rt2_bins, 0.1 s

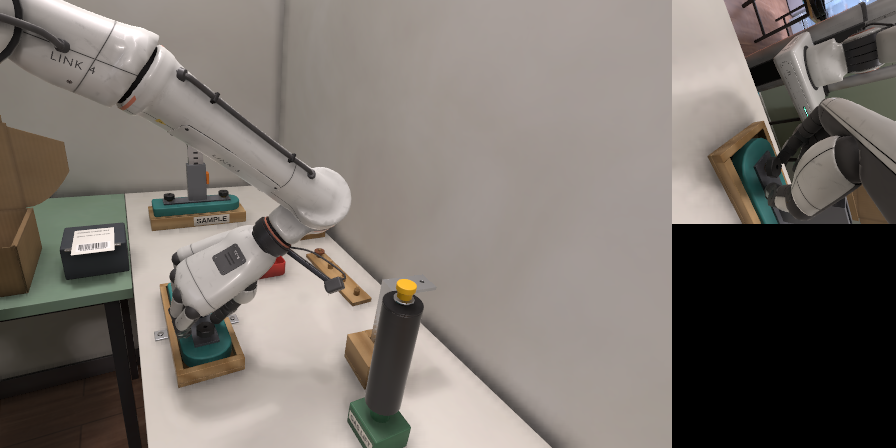R 491 -9 62, 0 52 -86, -100 1 1, 13, tips 21 35 176, 22 91 180, 9 47 117, -14 60 80, -30 59 73. Base. Camera 252 -506 494, 68 62 -40, 70 -71 10

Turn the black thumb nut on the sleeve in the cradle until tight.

0 126 118 128 128 128 128 228 128 128 128 128 128 128 128 128 128 128 128 128 128 128 128 128 128 128
